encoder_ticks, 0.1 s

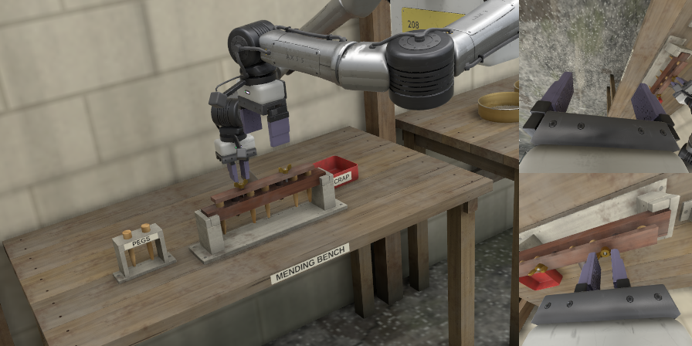R joints 19 56 -41 102 55 -81 -51, 419 -384 190, 0 0 -100, 99 -12 0, 20. L joints 80 15 -81 90 81 -96 73, 527 -1 437, 0 0 -100, 0 -100 0, 94. Torso joints 580. Base. Camera 1082 1049 862, -41 -82 -39, -86 49 -13
2267,2684,1578,3204,2670,1127,1472,20,2961,2218,1125,3068,2964,954,2883,94,580,0,0,2048

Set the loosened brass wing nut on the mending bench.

2225,2655,1649,3204,2644,1092,1798,20,2961,2218,1125,3067,2964,954,2883,94,580,0,0,2048
